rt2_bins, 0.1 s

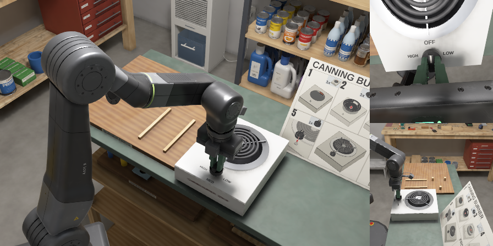R 498 78 114, 0 0 -100, 57 -82 0, 11. Base. Camera 164 -563 964, 25 67 -70, 94 -34 1

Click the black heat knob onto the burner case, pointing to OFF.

0 128 128 126 128 128 128 255 128 128 128
